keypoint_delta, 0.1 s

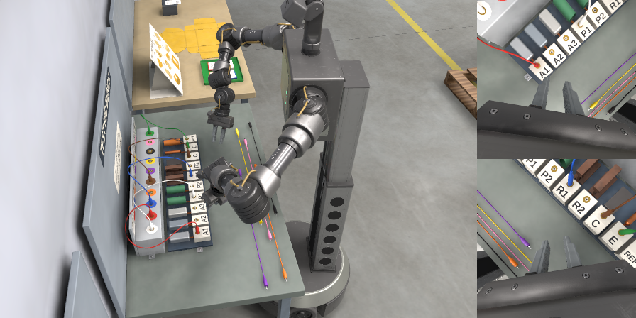R -118 1348 1577, -18 90 -41, -92 0 40, 26. L -122 1301 1147, -25 94 25, 73 1 68, 26. Base. Camera 1494, -1 68 73, 100 2 0

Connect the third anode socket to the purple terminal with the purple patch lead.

R514496470526515535521515523 L526503466536511472529511481 B500500500
